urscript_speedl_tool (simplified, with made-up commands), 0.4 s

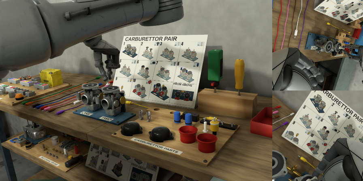R -123 225 932, 0 100 -1, 62 0 79, 0, tips 16 38 135, 18 59 136, 7 47 75, -11 45 66. L -414 116 1093, 28 -18 -94, -47 -88 3, 22, tips 15 -31 134, 25 -69 136, 6 -70 135, -11 -70 131. Base. Camera 1204, -2 30 95, 100 8 0

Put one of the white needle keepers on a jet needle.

right: speedl(in_tool([0.197, -0.012, 0.003, 0.00, 0.00, 0.00]), a=5)
right: rq_move(255)
right: set_thumb([0.000, 0.000, 0.000])
right: set_index([0.000, 0.000, 0.000])
right: set_middle([0.000, 0.000, 0.000])
right: set_ring([0.000, 0.000, 0.000])
left: speedl(in_tool([-0.001, 0.000, -0.001, 0.00, 0.00, 0.00]), a=5)
left: rq_move(201)
left: set_thumb([0.000, 0.000, 0.000])
left: set_index([0.000, 0.000, 0.000])
left: set_middle([0.000, 0.000, 0.000])
left: set_ring([0.000, 0.000, 0.000])
set_base([0.000, 0.000, 0.000])
